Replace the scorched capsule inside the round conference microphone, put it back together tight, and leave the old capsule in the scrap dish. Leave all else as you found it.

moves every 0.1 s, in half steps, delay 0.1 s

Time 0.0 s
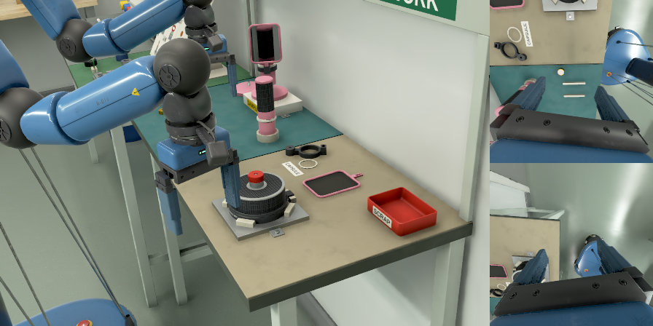C527 R474614430501600500420501440094e402579458 L469610547501600499402501482094e396578568

hold
B501497501
B503490505
B506480510
B509471514
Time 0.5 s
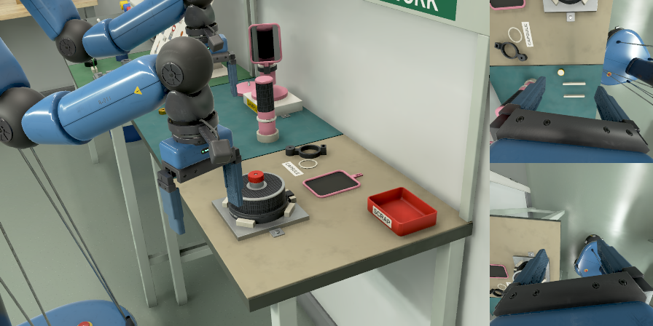C527 R475613429501600499421501439094e403579456 L470610546501600498402501481094e396578567

B512462517
B515454521
B517448524
B518444527
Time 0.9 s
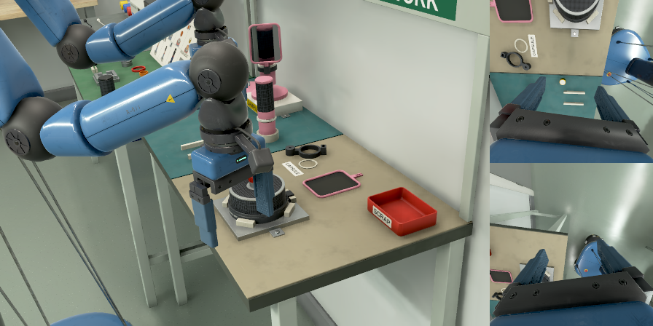C527 R489613419501600500425501434094e413579444 L476610536501600499403501475094e401578554

B519441529
B520438530
L500500500 B521437530
B521439529
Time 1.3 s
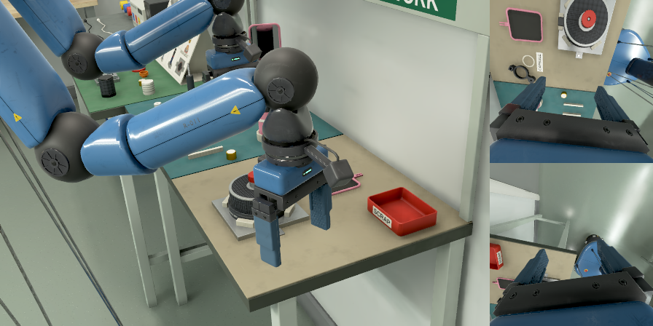C527 R509613407501600500431501428094e432579426 L486610522502600499406501466094e409578534

B520441528
B518445526
B516450524
B513457521
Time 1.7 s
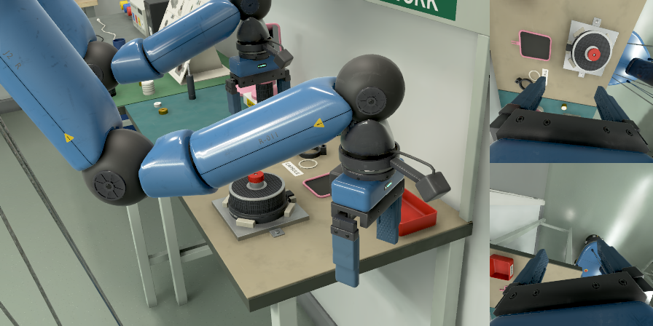C527 R533614396501600500438501421094e456579406 L499611508501600499409501458094e423578511

B511465518
B508473513
B506482508
B503492504
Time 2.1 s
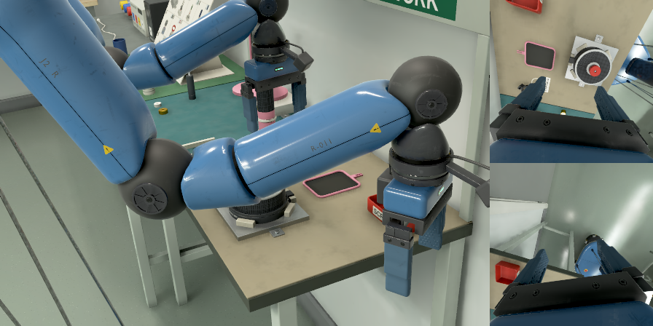C527 R544614392501600500442501419094e467579399 L505611503501600499411501454094e428578502

hold
hold
hold
hold
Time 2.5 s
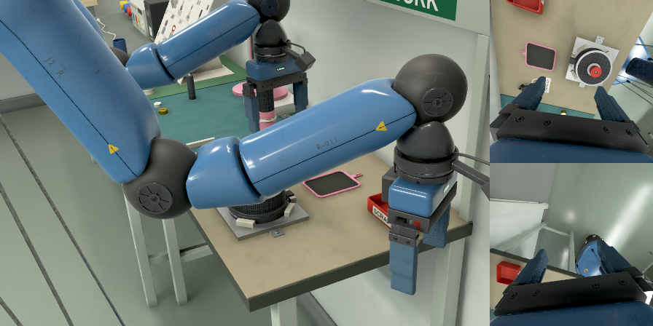C527 R543613394501600500442501419094e467579399 L504610504502600499411501454094e428578502

hold
hold
hold
hold
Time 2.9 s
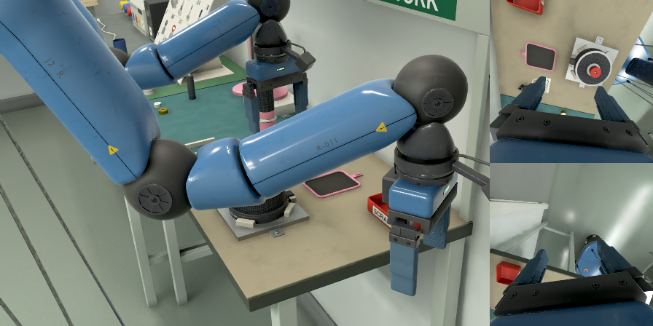C527 R544614393501600500442501419094e467579399 L505611503501600499411501454094e428578502

hold
R495496511501512498500 L494498509501496498500
R493496523502528496494 L491498518502490496500
R490494541502546494500 L486498529500482494500
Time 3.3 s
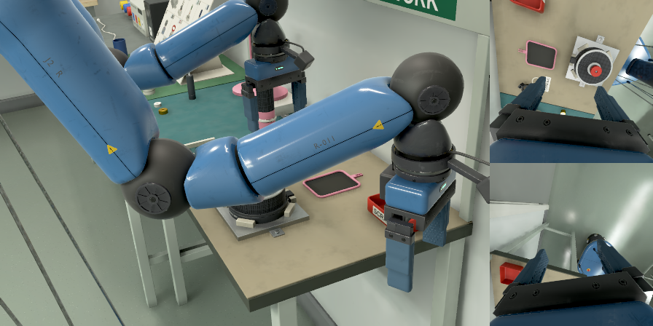C527 R543613395503600501434502425094e466580399 L504610505503600500413502450094e427578503

R485490559505564493487 L481496542499476491500
R481488574507580494500 L476496553500472489500
R477486582507590492495 L473494560501468487500
R476490585510594491500 L473494560501468487500
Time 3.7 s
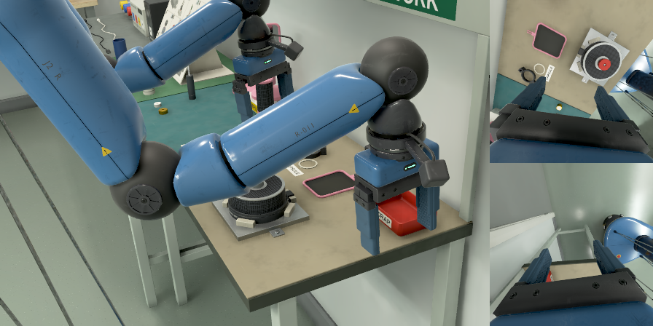C527 R540611409508600502406508466076e462582403 L500610515510600501424508435094e422581505

R476492585514596493496 L471494560498468488500
R473496582515596495500 L472494558498468488500
R470500583515596495500 L474494558499466487500
R470502583517596496500 L473496560497466486500
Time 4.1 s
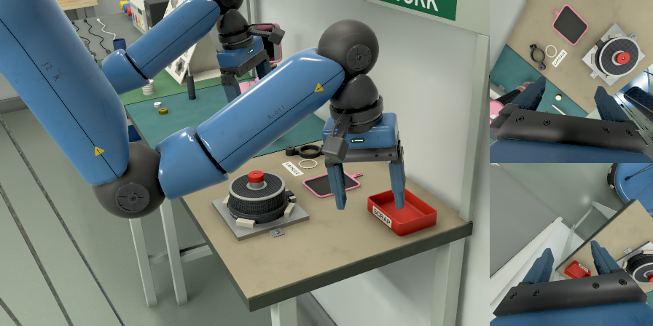C527 R533610430516599502413513547072e453584409 L493608530520598504447514416094e411585509

R466506583519596497500 L473496560495468487500
R464510583520596499500 L473494560495470487500
R462514582520596499497 L474494558495468485500
R461516579519594501500 L473494556495468487500
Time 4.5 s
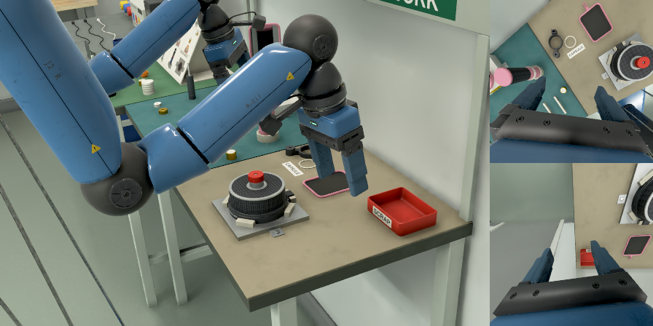C527 R526612446519598503459505591072e449585412 L488607542529596505468515406094e406586510

R460516577521590502494 L473494556495470487500
R456516575521590502500 L475494557493472486500
R452518575521592506495 L475494557493472486500
R449518577522592509500 L474494558493470486500
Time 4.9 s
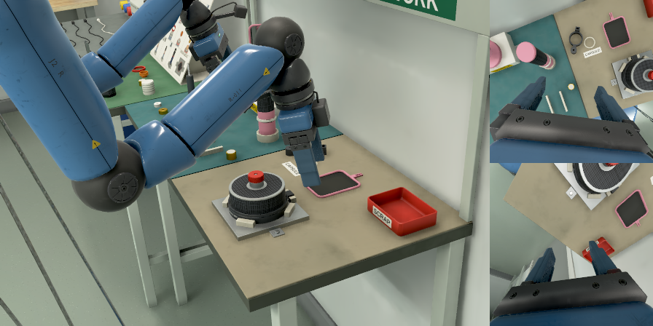C527 R515616466519598503537490592061e445586417 L481606556538592508495511401094e399587511

R446516575521590511493 L473494556491470485500
R442518573521590513500 L476494553490474487500
R437518574519592516495 L478494547492476488500
R440518566517586518500 L483496536493482491500
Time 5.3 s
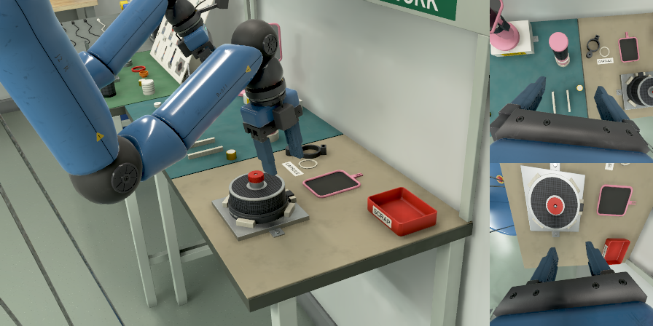C527 R504620481514599506584484552049e444585420 L476605567545589510514504401094e397587513

R448516559513574516500 L488498523496488494500
R462510545508556512500 L495498511497494497500
R475506529506538507500 L498498504
R486504514505522504500
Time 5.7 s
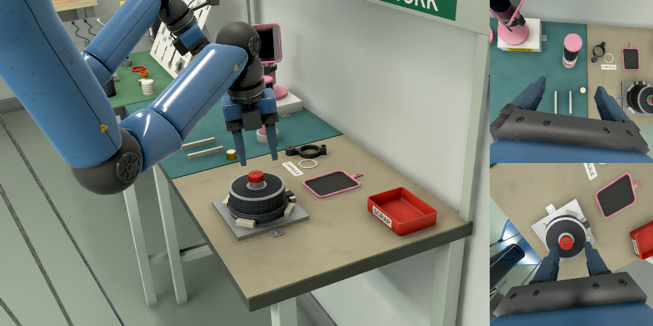C527 R494623492508599508600492504049e443584425 L474604571548587510522499403094e396588513

R495502502501508503497
R500500500500500500497
R500498500500498500497
hold
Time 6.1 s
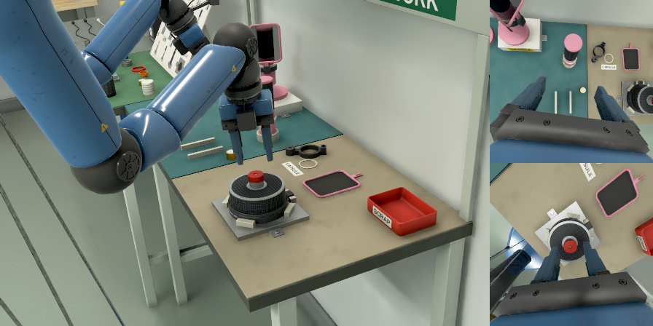C527 R492623493507599509600493498046e443584425 L474604571548587510522499402094e396587514

hold
R501510498499500502500
R499522497496500505497
R497532497491500507500
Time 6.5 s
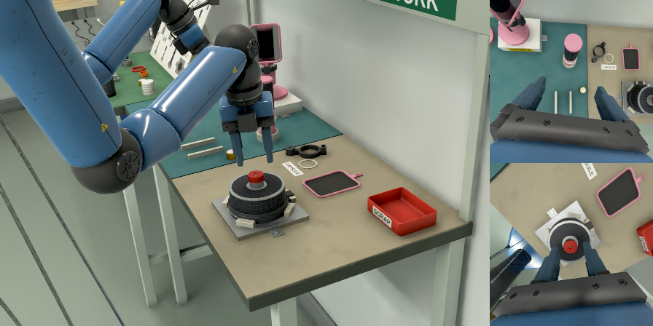C527 R492626493505600508600495498043e443584426 L474604571548587510522499402094e396587514

R499538497491502507500
R499532497491502505500
R499522497494500504460
R498510499497500503460
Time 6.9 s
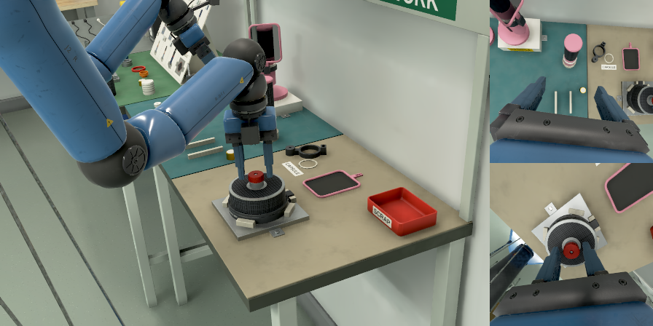C527 R492633493501600501600499498029e445583428 L474604571548587510522499402094e396587514

R500502500499500502471
hold
hold
R500502500500454500500
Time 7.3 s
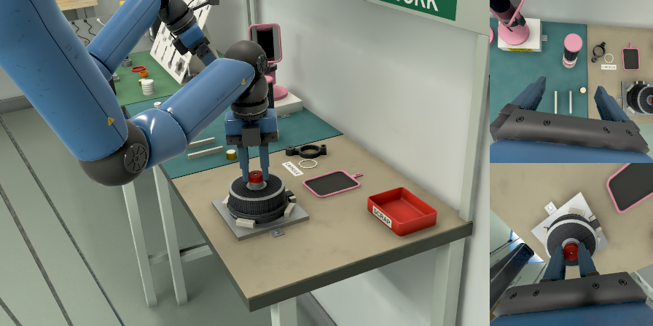C527 R492633493500600501600500498026e445583428 L474604571548587510522499402094e396587514

R500502500500406500500
R500502500500392500500
R500502500500390500500
R500502500500390500500
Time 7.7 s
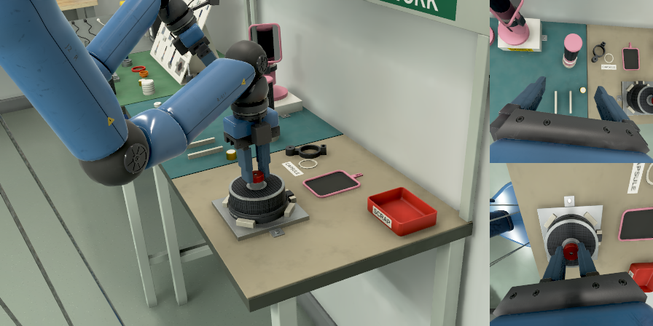C527 R492633493500600501574500568026e445583428 L474604571548587510522499402094e396587514

R500502500500390500500
R500502500501390498500
R500502500501390498500
R500502500501390498500
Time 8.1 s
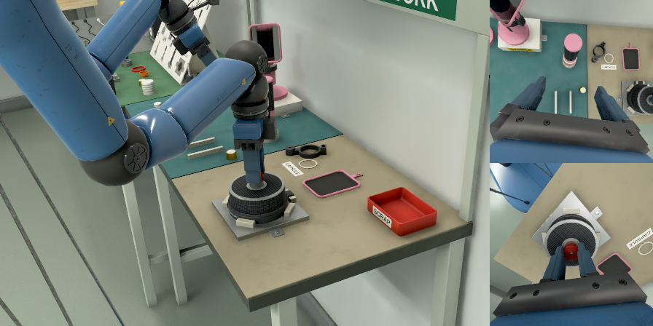C527 R492633493500600500499500600026e445583428 L474604571548587510522499402094e396587514

R500502500501392498500
R500502500501390498500
R500502500501390498500
R500502500501390498500
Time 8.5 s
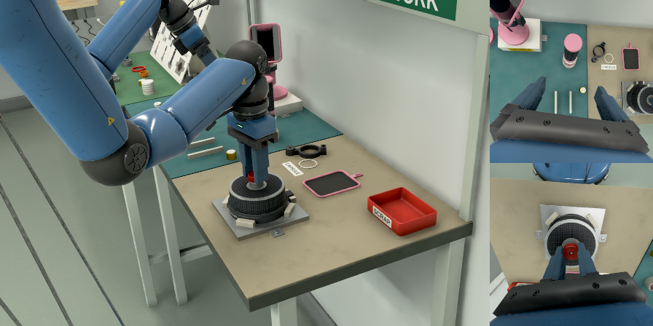C527 R492633492500600500433500574026e445583428 L474604571548587510522499402094e396587514

R500502500501390498500
R499502502500390500500
R499502502500390500500
R499502502501390498500
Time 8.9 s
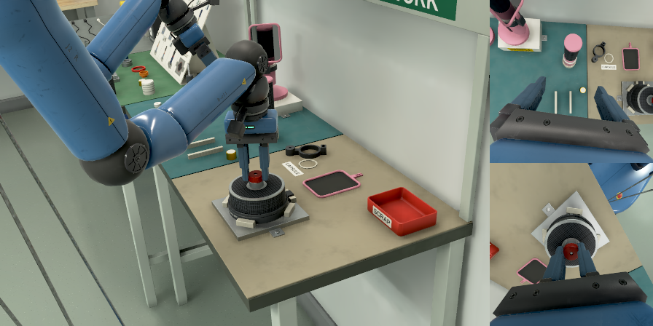C527 R492633492500600500401500489026e445583428 L474604571548587510522500402094e396587514

R499502502501390498500
R499502502501390498500
R499502502501390498500
R499502502501390498500
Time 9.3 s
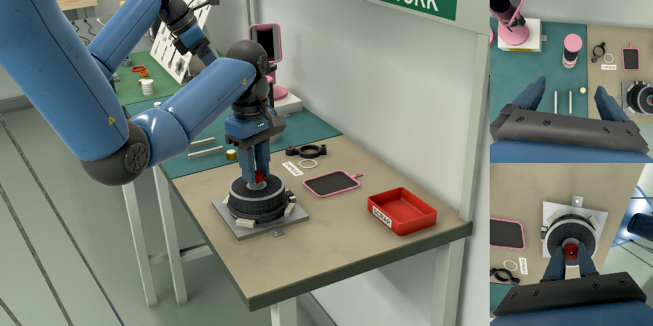C527 R492633492500600500441500419026e445583429 L474604571548587510522499402094e396587514

R499502502501390498500
R497502501501390498500
R498502499501390498500
R498502499503390499500
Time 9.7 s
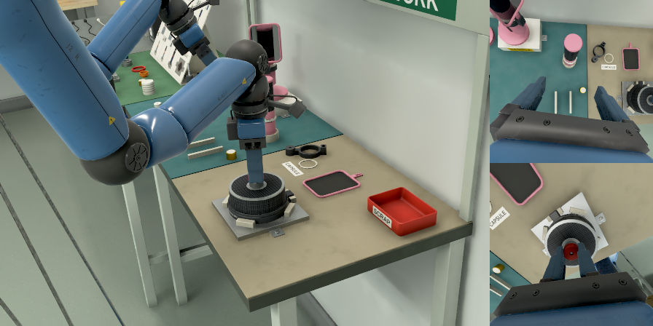C527 R492633493500600500521500402026e445583429 L474604571548587510522499402094e396587514

R498502499502398501513
R498502499500436500500
hold
hold
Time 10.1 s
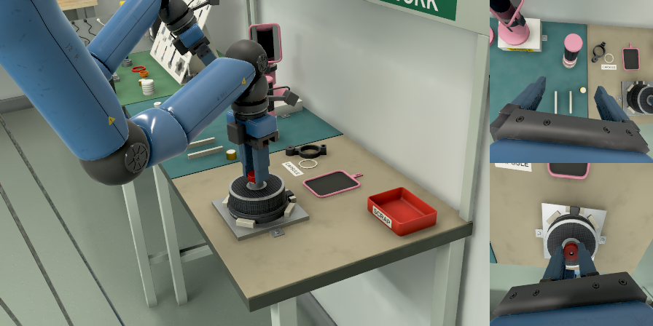C527 R492633493500600500564500424026e445583429 L474604571548587510522499402094e396587514

hold
hold
hold
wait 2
R500498500502546501500
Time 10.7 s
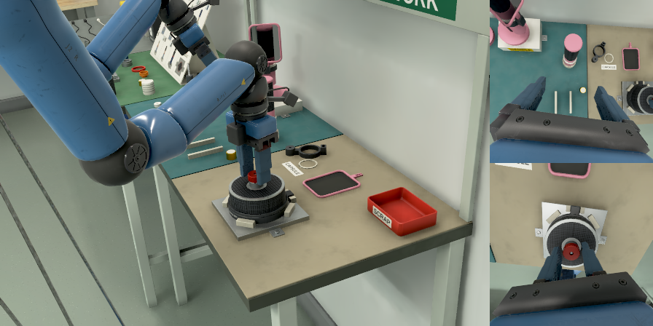C527 R492633492500600500564500423039e445583428 L474604571548587510522499402094e396587514

R500498500502592501500
R500500500500606500500
R500500500500608500500
R500500500500610500500
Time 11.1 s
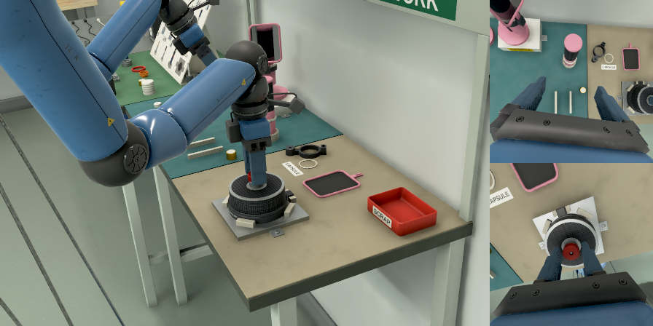C527 R492633492500600501515501401039e445583428 L474604571548587510522499402094e396587514

R500500500499608502500
R500498500499608502500
R500498500500608500500
R500500500500608500500
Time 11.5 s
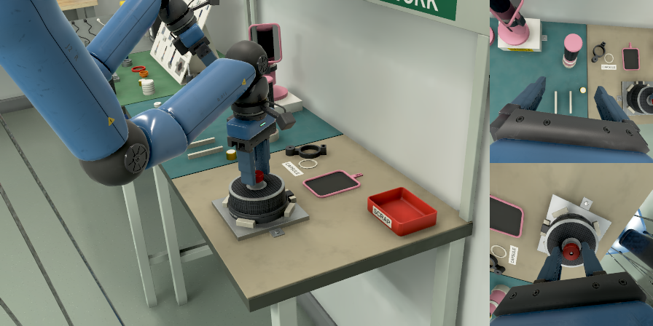C527 R492633493500600500428500430039e445583428 L474604571548587510522499402094e396587514

R500500500500608500500
R500500500500608500500
R500500500500608500500
R500500500500610500500
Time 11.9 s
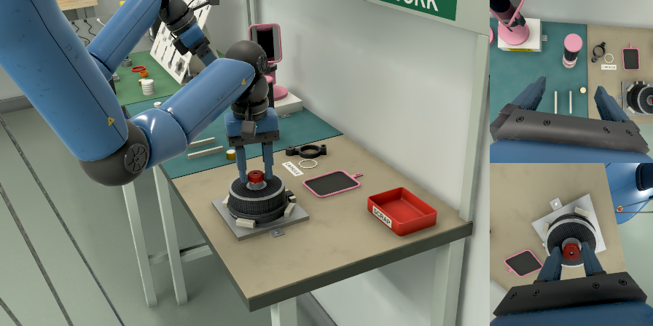C527 R492633493500600500400500506039e445583428 L474604571548587510522499402094e396587514

R500498500502608501500
R498498499502608501500
R498500499499608502500
R500500500499608502500
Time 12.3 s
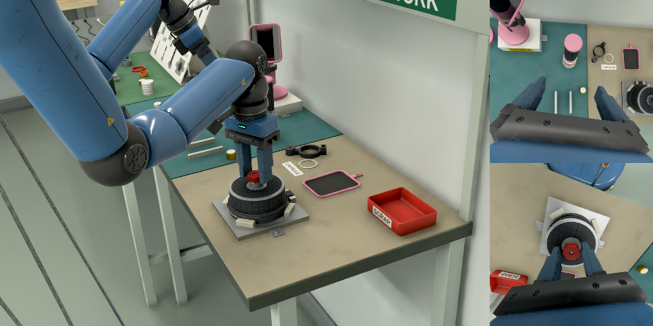C527 R492633493500600501438500578039e445583428 L474604571548587510522499402094e396587514

R500500500500608500500
R500500500500608500500
R500498500500608500500
R500498500502610501500
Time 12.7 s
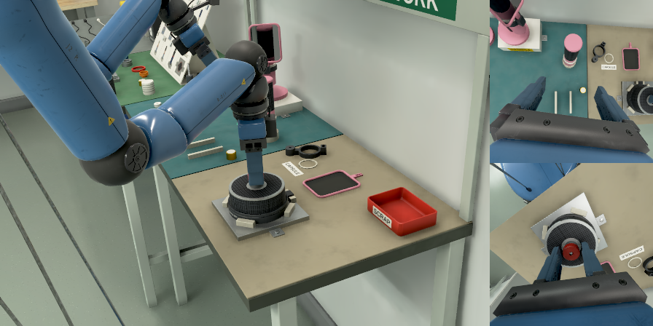C527 R492633493500600500506500600039e445583428 L474604571548587510522499402094e396587514

R500500500502610501500
R500500500500608500500
R500500500500608500500
R498500499500606500500
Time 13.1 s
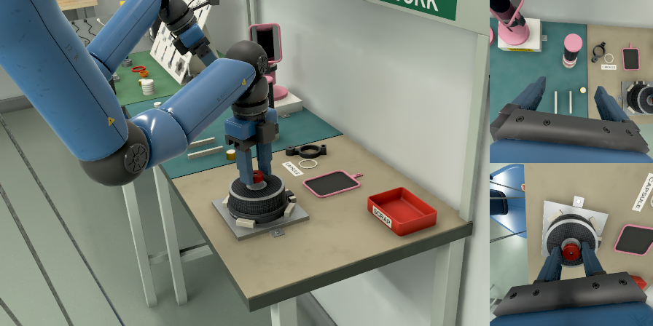C527 R492633493500600500584500554039e445583428 L474604571548587510522499402094e396587514

R498498499500596500460
R500498500500560500500
R500500500500524500500
hold
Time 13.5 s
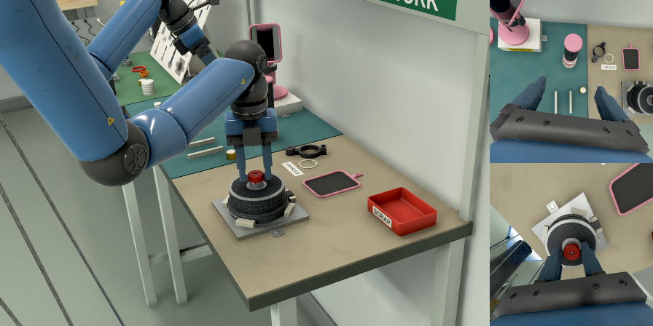C527 R492633493500600500600500499028e445583428 L474604571548587510522499402094e396587514

hold
hold
hold
R500500500500454500500
R500500500500408500500
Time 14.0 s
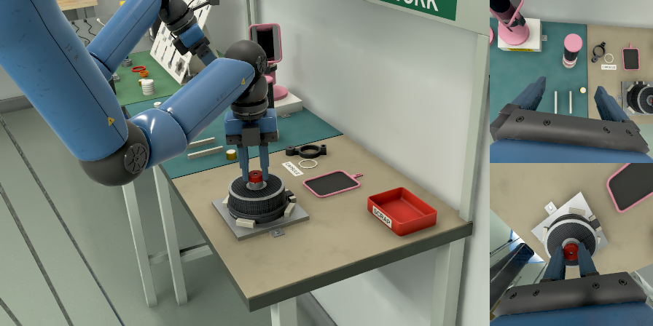C527 R492633493500600500599500512026e445583428 L474604571548587510522499402094e396587514

R500500500500392500500
R500500500500392500500
R500500500500392500500
R500500500500392500500
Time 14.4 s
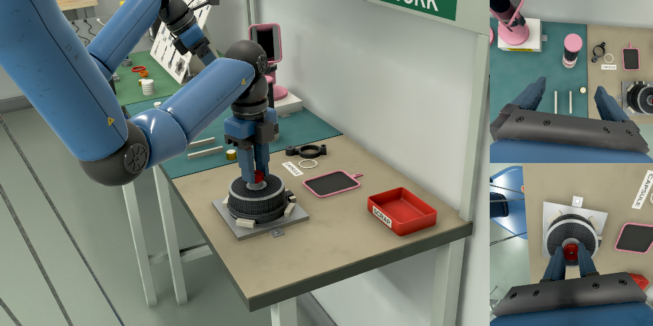C527 R492633493500600501566500575026e445583428 L474604571548587510522499402094e396587514

R500500500500392500500
R500500500501390498500
R500500500501390498500
R500500500500392500500
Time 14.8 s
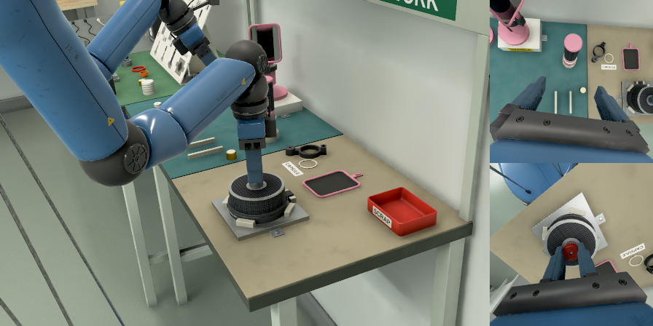C527 R492633493500600500478499598026e445583428 L474604571548587510522499402094e396587514

R502500501500392500500
R502500501501392498500
R500500500501392498500
R500500500501390498500
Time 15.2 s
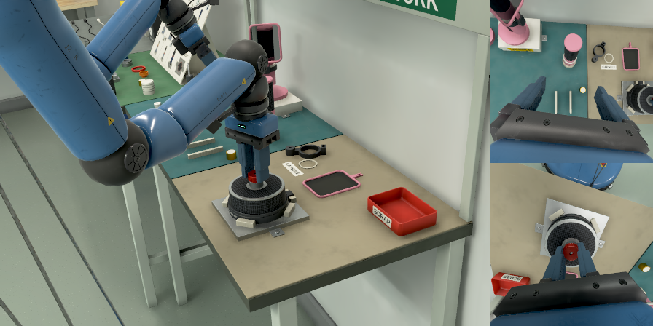C527 R492633492500600500419500558026e445583428 L474604571548587510522499402094e396587514

R500500500501390498500
R500500500501392498500
R500500500501392498500
R500500500501392498500
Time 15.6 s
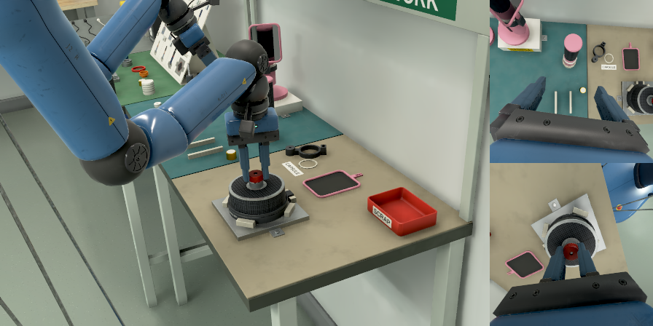C527 R492633492499600500402500478026e445583428 L474604571548587510522499402094e396587514

R500500500501392498500
R500500500501392498500
R500500500501390498500
R500500500503390499500
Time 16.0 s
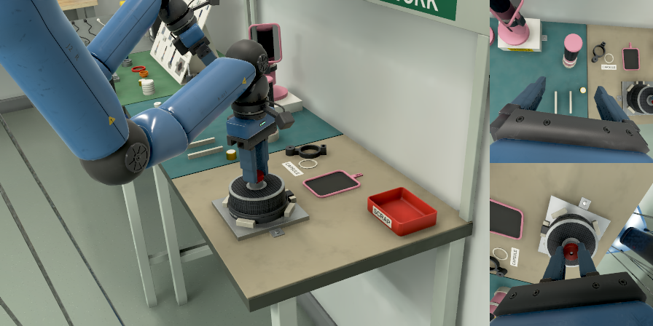C527 R492633492500600500450500413026e445583429 L474604571548587510522499402094e396587514

R500500500503392499500
R500500500501392498500
R500500500500392500500
R500500500500400500513
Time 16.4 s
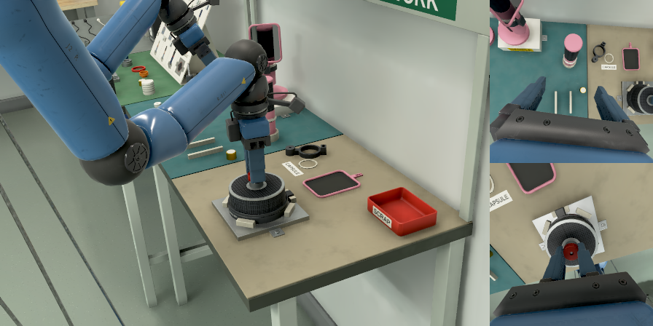C527 R492633493500600500541500409026e445583429 L474604571548587510522499402094e396587514

R500500500500438500500
R500500500500478500500
hold
hold
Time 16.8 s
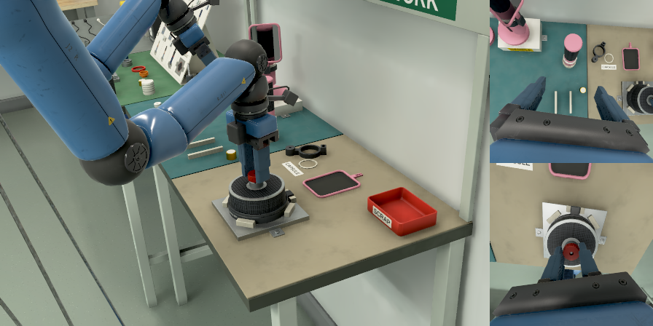C527 R492633493500600500565500424039e445583428 L474604571548587510522499402094e396587514

hold
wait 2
R498498499502546501500
R500500500502594501500
R500500500500608500500
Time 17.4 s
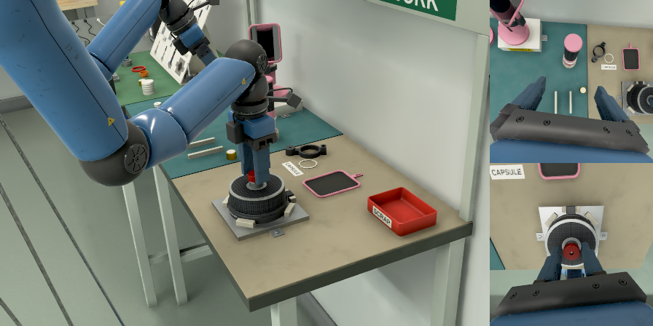C527 R492633493500600501544501410039e445583428 L474604571548587510522499402094e396587514

R500498500500608500500
R500498500500608500500
R500500500499608502500
R500500500499608502500
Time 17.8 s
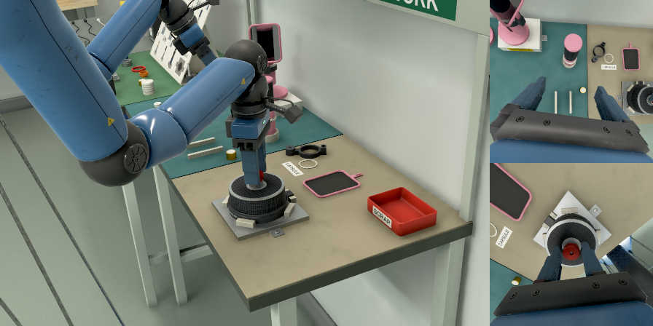C527 R492633493500600501463501407039e445583428 L474604571548587510522499402094e396587514

R500500500500608500500
R500500500500608500500
R498500499500608500500
R498500499500608500500
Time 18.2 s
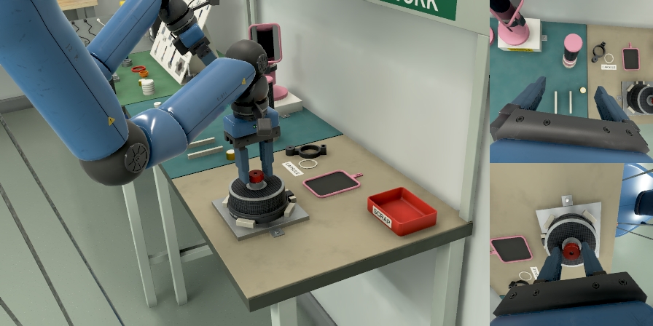C527 R492633493500600500406500465039e445583428 L474604571548587510522499402094e396587514

R500500500500610500500
R500498500502610501500
R500498500502608501500
R500500500499608502500
